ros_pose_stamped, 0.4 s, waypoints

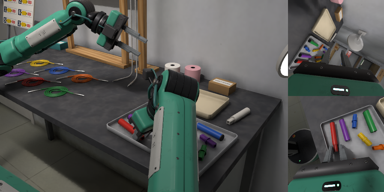R 517 -307 21, 14 56 -82, 97 -24 0, 21. L 689 -164 189, 36 -81 -46, 35 -34 87, 34. Camera 52 -691 435, 70 56 -45, 62 -78 -1
right_pose: {position: {x: 0.5169, y: -0.3071, z: 0.0215}, orientation: {x: -0.750, y: -0.589, z: -0.236, w: 0.186}}
right_gripper: {position: 0.0207}
left_pose: {position: {x: 0.6890, y: -0.1637, z: 0.1890}, orientation: {x: 0.815, y: 0.255, z: 0.061, w: 0.517}}
left_gripper: {position: 0.0340}

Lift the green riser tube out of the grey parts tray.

right_pose: {position: {x: 0.5173, y: -0.3071, z: 0.0256}, orientation: {x: -0.751, y: -0.588, z: -0.236, w: 0.185}}
left_pose: {position: {x: 0.6891, y: -0.1636, z: 0.1889}, orientation: {x: 0.815, y: 0.255, z: 0.061, w: 0.517}}
